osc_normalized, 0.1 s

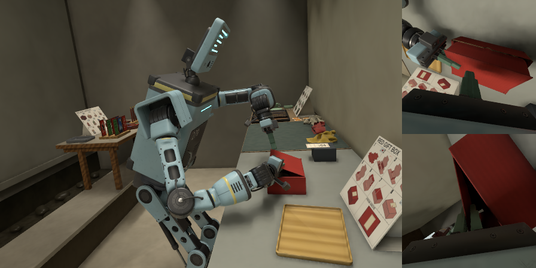R 487 -69 111, 32 93 -16, -38 -3 -93, 8. L 457 -10 181, 25 -30 -92, 5 95 -29, 0. Base. Camera 535 -1250 546, -31 93 -22, 95 29 -11

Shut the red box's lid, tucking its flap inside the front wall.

[0.000, 0.000, 0.000, 0.000, 0.000, 0.000, 0.90, -0.016, 0.001, -0.094, 0.000, 0.000, 0.000, 1.00, 0.000, 0.000, 0.000]
